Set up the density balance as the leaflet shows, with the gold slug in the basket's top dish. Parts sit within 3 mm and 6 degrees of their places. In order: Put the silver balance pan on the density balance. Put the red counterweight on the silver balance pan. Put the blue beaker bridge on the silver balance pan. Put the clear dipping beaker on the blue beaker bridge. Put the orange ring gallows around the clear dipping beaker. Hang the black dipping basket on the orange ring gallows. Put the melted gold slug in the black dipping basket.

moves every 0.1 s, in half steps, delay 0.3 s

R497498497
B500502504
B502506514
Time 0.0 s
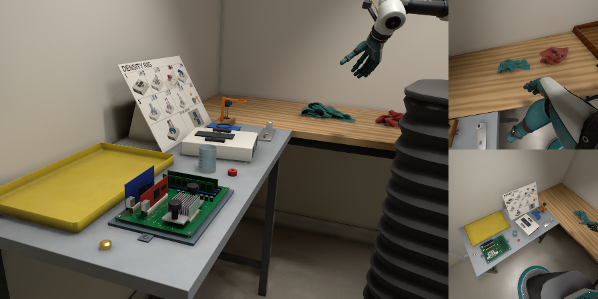C519 R611531574438574524565532569096t515488623i521606624m504606625r487607622l472604602e702481539

R495496498 B503511529
B505516543
B506521554
B507526564
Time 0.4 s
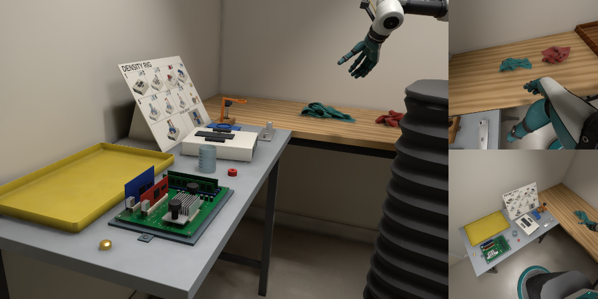C519 R604531572437574521562532572096t515488623i521606624m504606625r487607622l472604602e695482540

B507529571
B507530575
B507530575
B507528573
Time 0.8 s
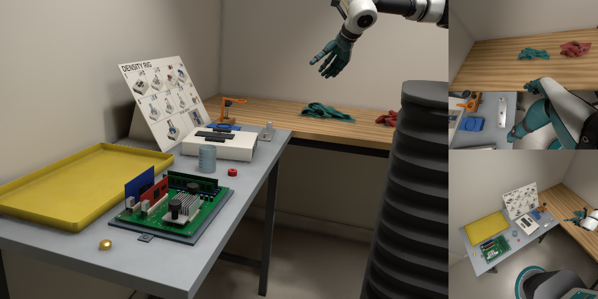C519 R570531556434574510548532582096t515488623i521606624m504606625r487607622l472604602e666482542

B506526567
B506523559
B505519548
B504514535
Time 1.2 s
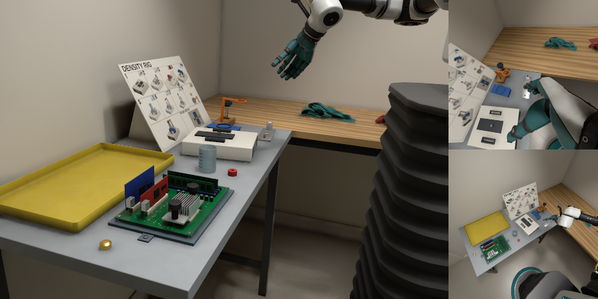C519 R535531531434575496529531590096t515488623i521606624m504606625r487607622l472604602e633482538

B502508520
hold
hold
hold
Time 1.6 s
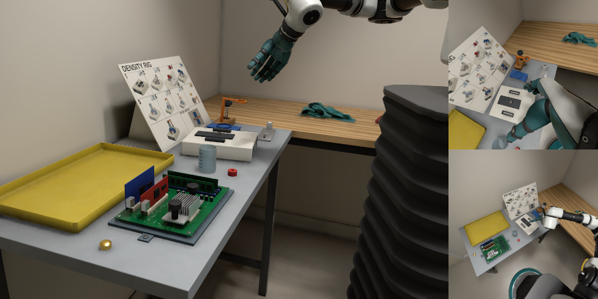C519 R520531515434575488519531593096t515488623i521606624m504606625r487607622l472604602e616481532

hold
hold
hold
hold
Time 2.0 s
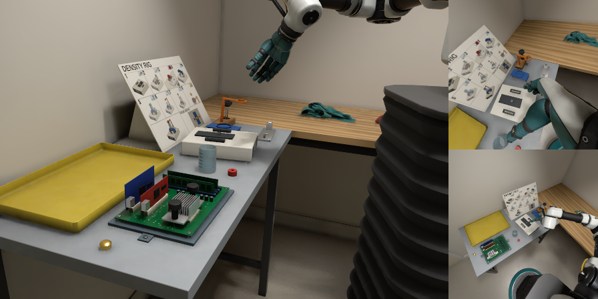C519 R520531516434574488519532593096t515488623i521606624m504606625r487607622l472604602e616481532

hold
hold
R498498496
R496502491495502502500
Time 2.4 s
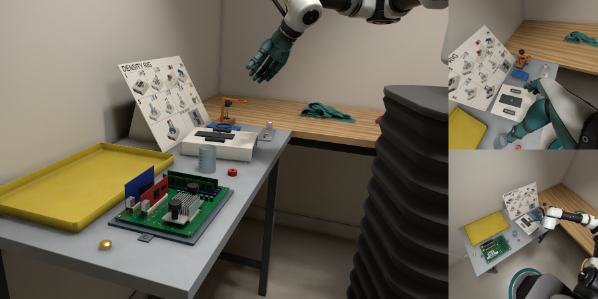C519 R520531515434574488519532593096t515488623i521606624m504606625r487607622l472604602e616482532

R491510484483506506500
R485522476467512508500
R476530467451518513500
R469534459436526518500
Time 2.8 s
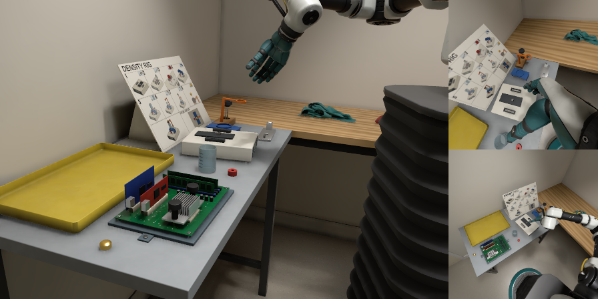C519 R520532514433573485520537591096t515488623i521606624m504606625r487607622l472604602e616483532

R463532455421536520500
R457528458411544522500
R451522469403554524500
R447518484397564524500
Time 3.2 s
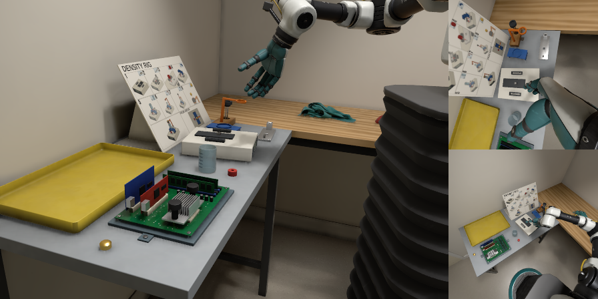C519 R513538506421555471528574561096t515488623i521606624m504606625r487607622l472604602e616492530

R446514507394572523500
R452514530395576521500
R460522553397580520500
R470532570402582515500
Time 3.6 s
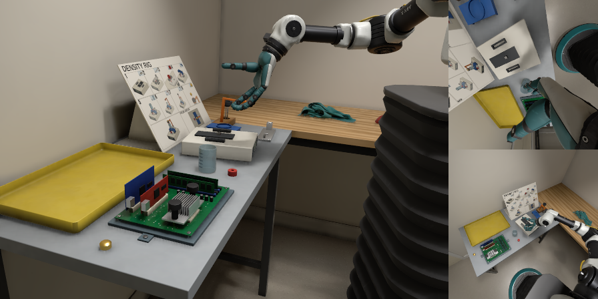C519 R502541503404522483524596484096t515488623i521606624m504606625r487607622l472604602e618505526

R484542582409580512500
R497550582422574511500
R508554577433566508500
R515552563446556507500
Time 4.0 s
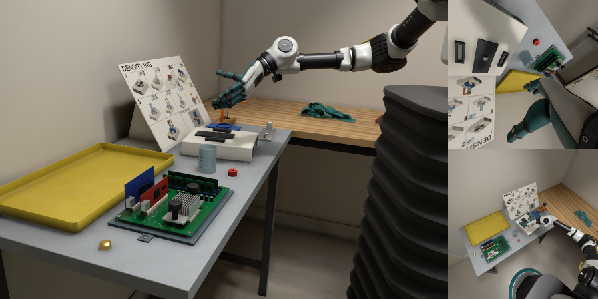C519 R495549521407517533481555418096t515488623i521606624m504606625r487607622l472604602e620517519

R517542547460542505500
R513528529475528503500
R507512515
hold
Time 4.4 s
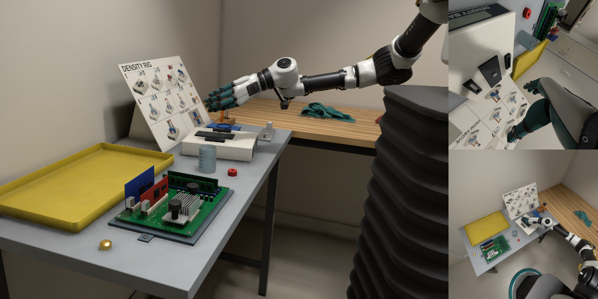C519 R498559534421529555451525416096t515488623i521606624m504606625r487607622l472604602e622524514

hold
hold
hold
R498494496
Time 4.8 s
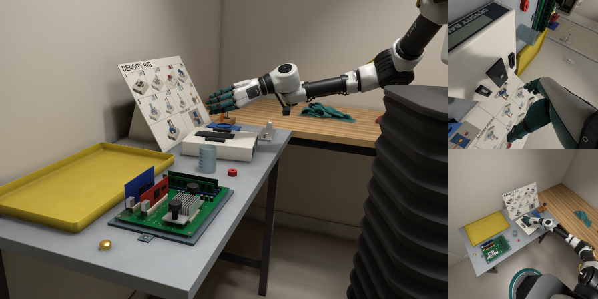C519 R499561536424531558446521418096t515488623i521606624m504606625r487607622l472604602e622525513

R498492495
R498492495
hold
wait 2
R499494498498502501500
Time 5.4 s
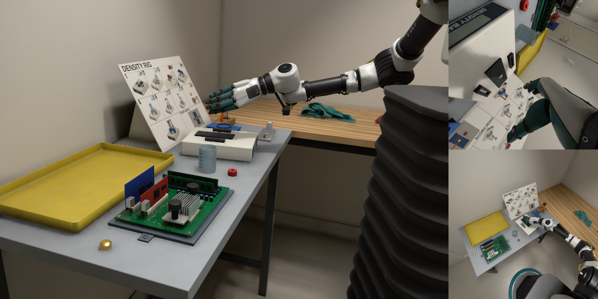C519 R499560536424531558446521418096t515488623i521606624m504606625r487607622l472604602e622524513

R498488505495506502500
R497480517490514507500
R493470529483522510500
R492460541476528515500
R493452553469536518500
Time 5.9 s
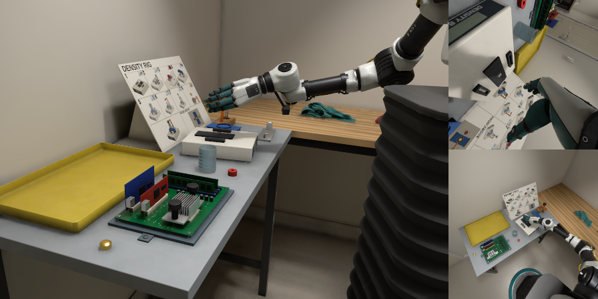C519 R499559538427532560442516420096t515488623i521606624m504606625r487607622l472604602e622524514

R499450562463542521500
R503448571459548525500
R509450579453554528500
R517454587447558528500
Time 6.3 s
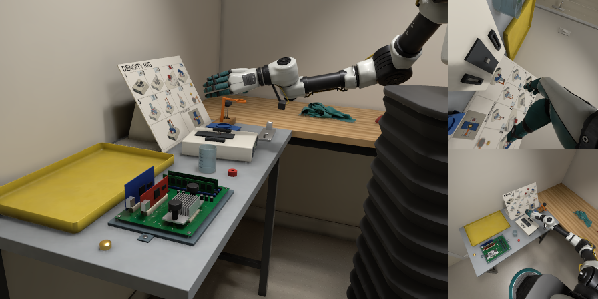C519 R498551549438538569424492436096t515488623i521606624m504606625r487607622l472604602e622521516

R525460590443562530500
R536470589440566531500
R544480583440568531500
R553490579437570530500
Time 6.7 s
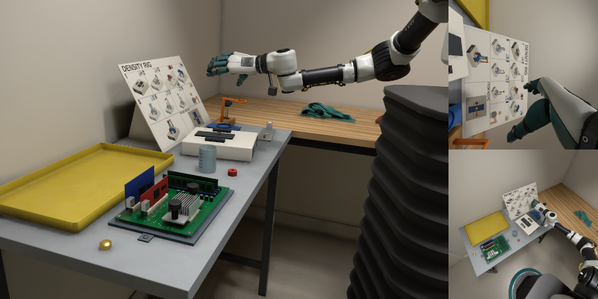C519 R503543568458556572411459480096t515488623i521606624m504606625r487607622l472604602e620519518

R557502569441570529500
R562512555442570526500
R565520543442570522500
R565522528445566518500
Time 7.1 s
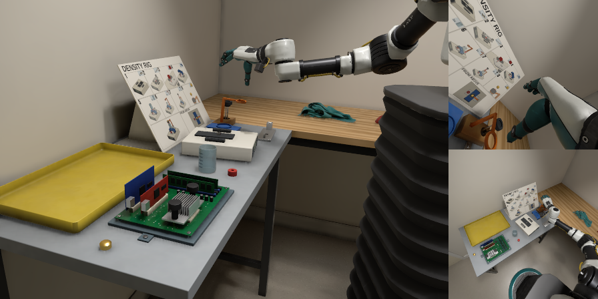C519 R515543586477581554432447550096t515488623i521606624m504606625r487607622l472604602e619514521

R563524513449564514500
R560526502454560510500
R554524493459554507500
R547520488464548503500
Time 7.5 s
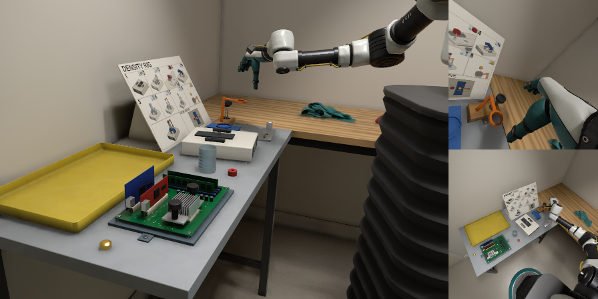C519 R526548590485594531465465587096t515488623i521606624m504606625r487607622l472604602e618510523

R543516483470540500500
R536512482476532500500
R528508485481526497500
R521504488486520498500
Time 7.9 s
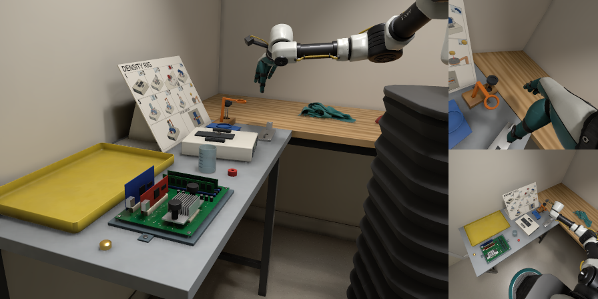C519 R536553588489599510500490600096t515488623i521606624m504606625r487607622l472604602e617507525

R511500491491510500500
R506496493497504499500
hold
R501496497
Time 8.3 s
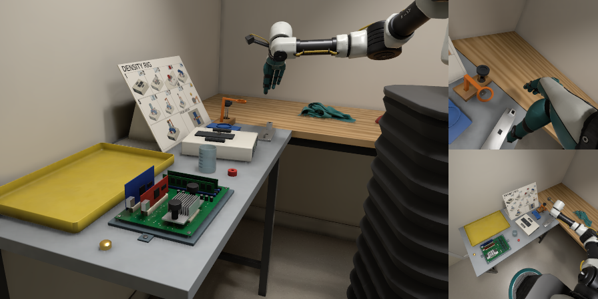C519 R541555586490599501514501599096t515488623i521606624m504606625r487607622l472604602e617505526

hold
hold
hold
hold
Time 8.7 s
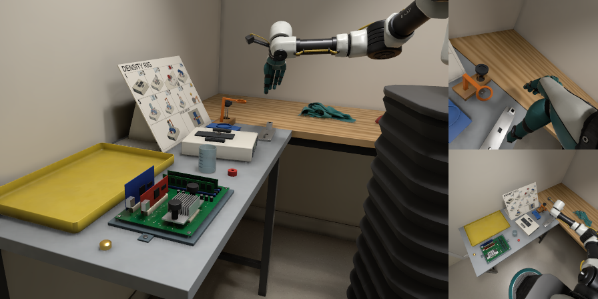C519 R541555586491600501515501599096t515488623i521606624m504606625r487607622l472604602e617505526

hold
R503496497
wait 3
Rm500499500
Ri498500500m500488501r500494501l500499501
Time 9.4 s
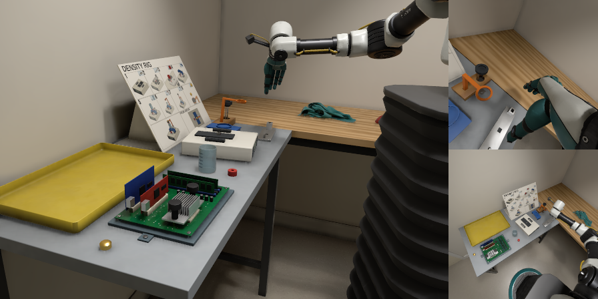C519 R541555585490600501515501599096t515488623i521606624m504606625r487607622l472604602e617505526

Ri496500500m500457488r500467498l502482507
Ri495500500m501442464r502438474l505451500
Rm502455454r502444453l507437474
Ri498500500m502479464r503467451l505454452
Rm501495484r502492471l503482460
Rm501498493l500499480
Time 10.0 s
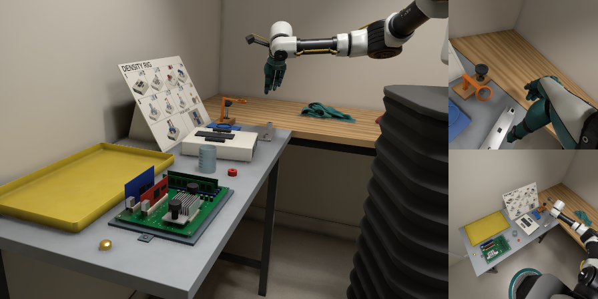C519 R541555585491600501515501599077t515488623i517605624m505555604r487557610l474570608e617505526

Rm500499496l501500496
R504506500t500510501i499490501r500501496l501501497
R510526507500504500500t500512501i499489501
R516548512499508498500t500513501i500487501m500500499l500501498
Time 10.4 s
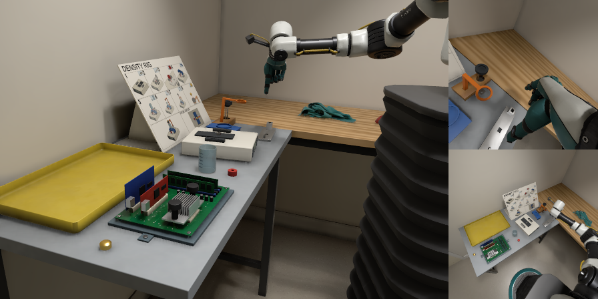C519 R541555585491600501515501599072t515488623i516605624m506544576r490539570l478538562e617505526

R519562513499510498500t500512500i500487500
R520566515501510497500t500513500i500487500
R521562513501510497500t500513500i500488500
R517552510501508497500t500512500i500488500
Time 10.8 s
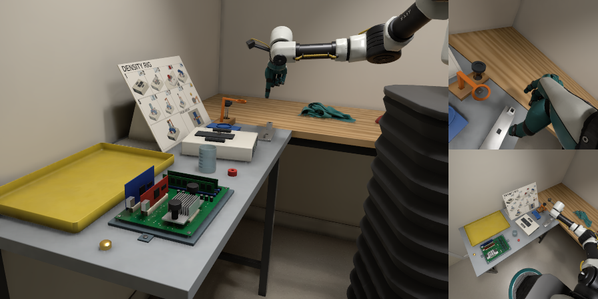C519 R544564588491600500519501598050t515502624i515590625m506544574r490540567l479539560e615512522

R515542509502508499500t500510500i500495500
R511530506502506499500t500502500i500495500
R505512502t500502500
Rt500499500i500498500
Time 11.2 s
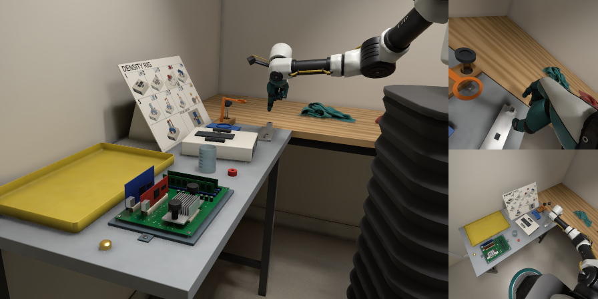C519 R547575591493600501524501597029t515516624i515577625m506544574r490540566l479539560e610520517

R501496497t501509499i501491499m500500499r500500498l500500499
Rt500503500i500497500m500501500r500500499l500500499
Rt501510498i501490498m500500498r500500498l500500498
Rt499498500i499504500m500500501r500500501l500500501
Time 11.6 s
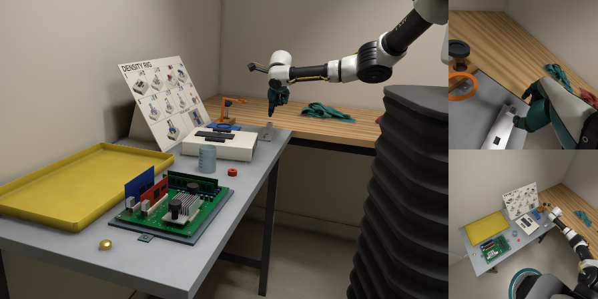C519 R548578592493600502526500596025t515518624i515574625m506543574r490540566l479539560e609521516

hold
Rt499495501
R501498497
R499512498
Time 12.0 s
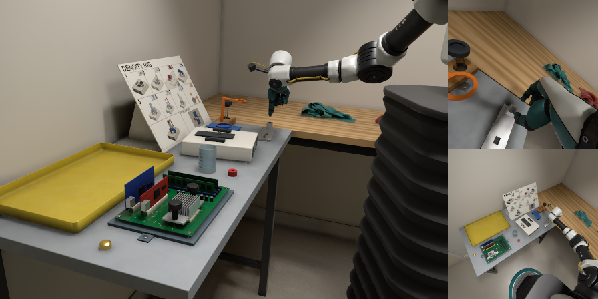C519 R548578592493600502526500596019t515523624i515571625m506543574r490540566l479539559e609521516

R499530498
R497542497
R497544497
R498534496
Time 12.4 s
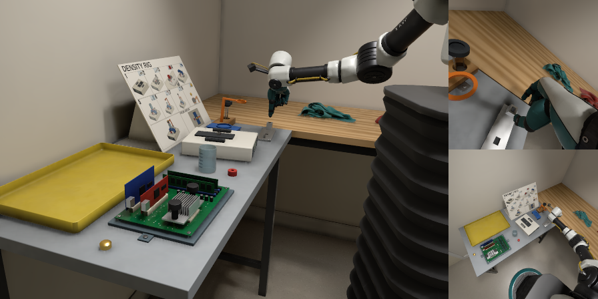C519 R548581592493600502526500596023t515520624i515573625m506544574r490540566l479539560e607523514

R501522497
R501510497
hold
hold
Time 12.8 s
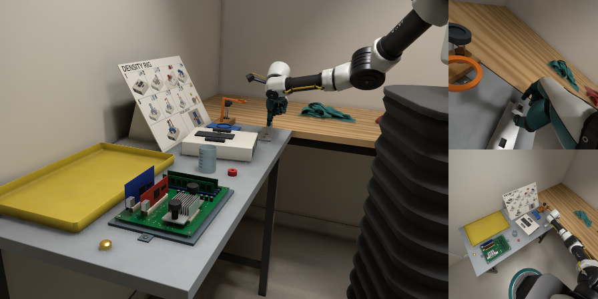C519 R547590592493600501526500596023t515520624i515573625m506544574r490540566l479539560e602526510

hold
Rt500506500i500496500
hold
hold
R501496497t500504500i500497500
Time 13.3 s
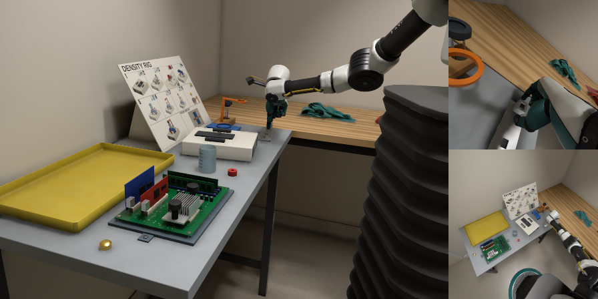C519 R547590592493600502526500596020t515523624i515572625m506544574r490540566l479539560e602526510

Rt500504500i500497500
Rt500504500i500497500
Rt500504500i500497500
Rt500499500i500496500
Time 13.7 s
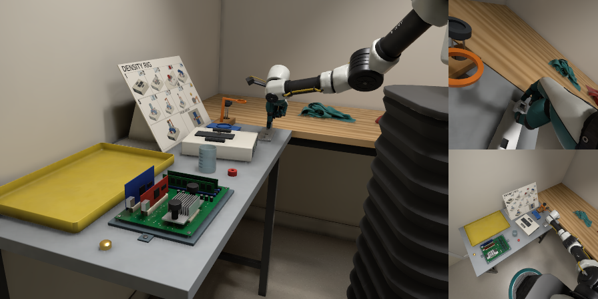C519 R548590592493600502526500596013t515528624i515568625m506543574r490540566l479539560e602526510

hold
R501496497i500496500
Rt500501500i500501500
Rt501507499i501495499m500500499r500500499l500500499
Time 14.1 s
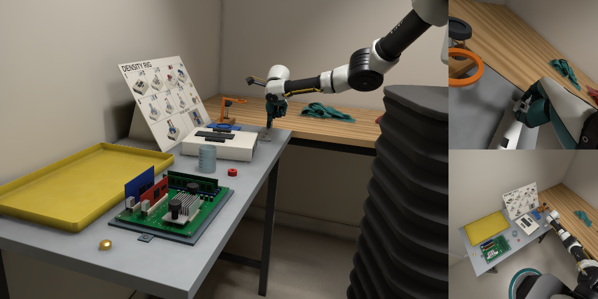C519 R548590592493600502526500596011t515528624i515565625m506543574r490540566l479539560e601526510

Rt501514497i501489497m500500497r500500497l501500497
Rt501518495i502484495
Rm500500497r500500497
Rt502517495i503484495m500500497r500500497l501500497
R501492497m500500497
R501482497m500500497r500500497
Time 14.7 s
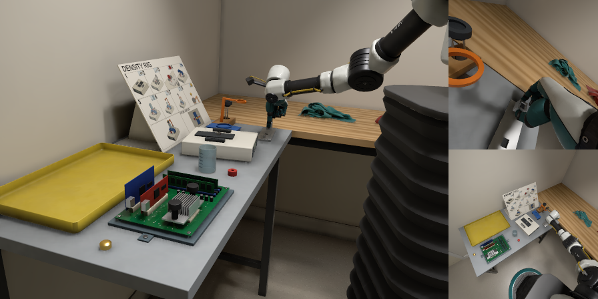C519 R547591592493600502526500596007t515531624i515563625m506544572r490540564l479539557e601526510

R501470497m500500497r500500497l500500498
R501460497
R501456497t501517494m500500497r500501497l500501498
R503458497
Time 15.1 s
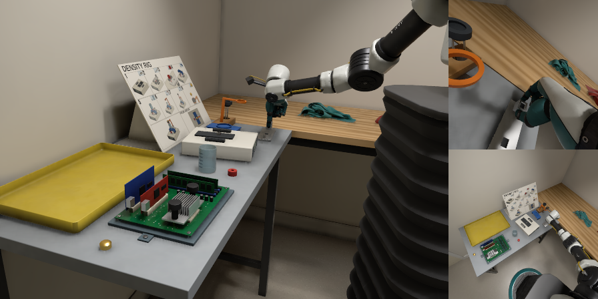C519 R547588592493600502526500596007t515531625i516563625m506544568r491540560l479539554e603525511

R501464497m500500497l500501499
R501480497t502518494m500501498r499501499l500501499
hold
R501494497498500501500
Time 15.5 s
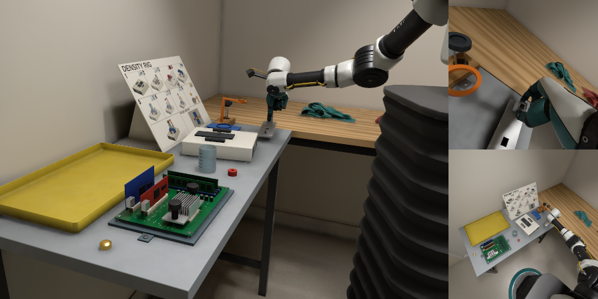C519 R547582592493600502526500596007t515531624i516562625m507544565r491541558l479540552e607523514

Rm500501499r500501499l500501499
hold
R500494496
R490486487500492500500
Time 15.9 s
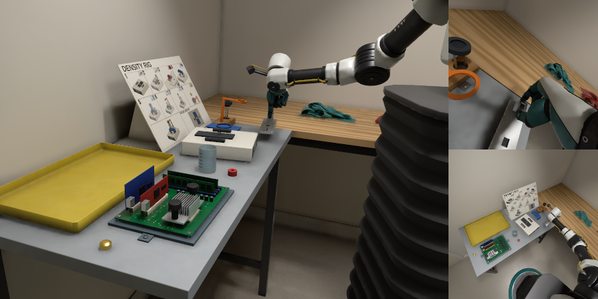C519 R547580592493600502526500596008t515531624i516562625m507545563r490541557l479541552e607522515

R476476476498482501500
R465464465497474499500
R454456457497468499500
R448458453497464499500
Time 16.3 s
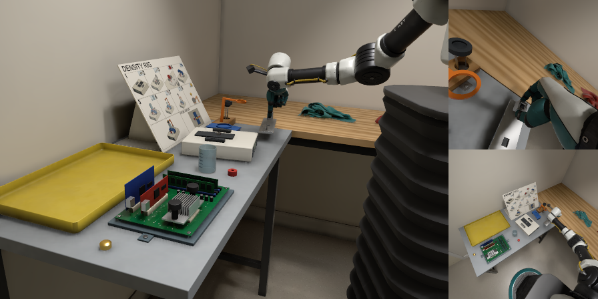C519 R546579591493600501523500597008t515531624i516562625m507546562r490542556l478542551e609522515

R447466449497462499500
R444474448497460499500
R444480448497460499500
R445486450497460499500t504518494r500501499
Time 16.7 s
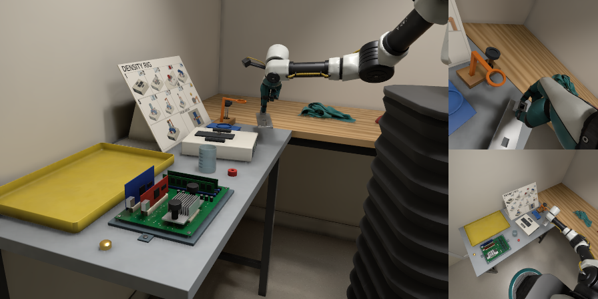C519 R536572582494600499500501600008t515531624i516562625m507546562r490542556l478542551e610521516

R445490450497460499500
R442492449498460501500
R444494448497462499500
R446496448497462499500
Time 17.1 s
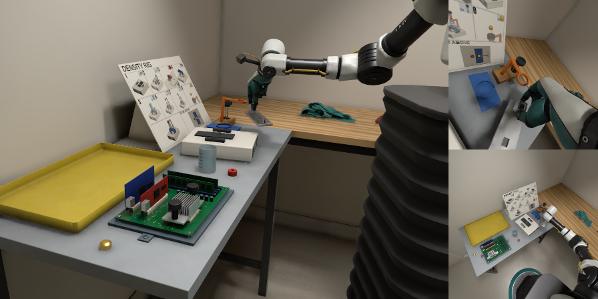C519 R525569572496600496471503596008t515531625i516562625m507546562r490543556l478542551e607523514

R444496448497460499500
R445496450497460499500
R445494450497462499500
R444494448497462499500
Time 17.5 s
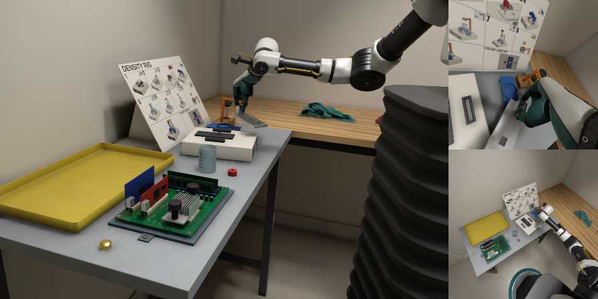C519 R512569560499600494443504582008t517531625i516562625m507546562r490543556l478542551e600527509

R444494448497460499500t501518494
R446496448498460501500
R447494449498462501500
R447494449497462499500
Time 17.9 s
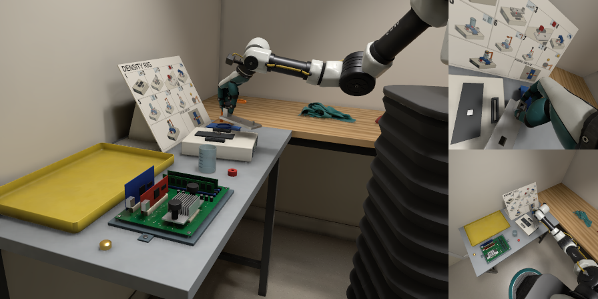C519 R502569551502600492425506565008t517531625i516562625m507546562r490543556l478542551e591529503

R450494452499464498500
R456496456499468498500
R463496462497472499500
R467498466498476501500
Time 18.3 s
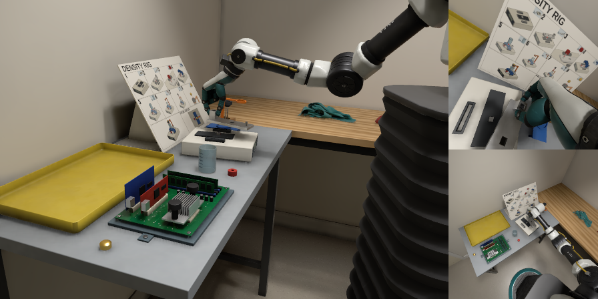C519 R490569541504600492409507542008t516531625i516562625m507546562r490543556l478542551e580528498

R475500474500480500500
R483506481500486500500
R492510488500492500500
R499512494
